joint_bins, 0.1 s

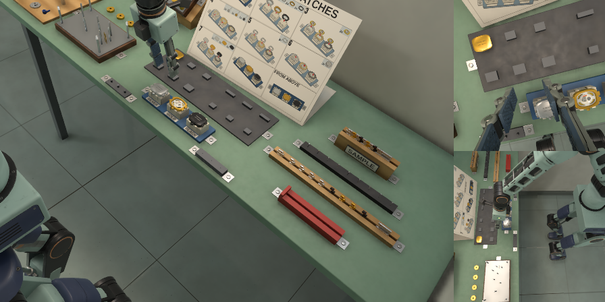R joints -20 34 -11 106 9 29 4, 557 94 909, 20 1 -98, 1 -100 0, 46. Torso joints 370. Base. Camera -3 -536 1616, 51 36 -78, 67 -73 11

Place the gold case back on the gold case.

126 138 128 110 128 136 132 85 128 128 128 128
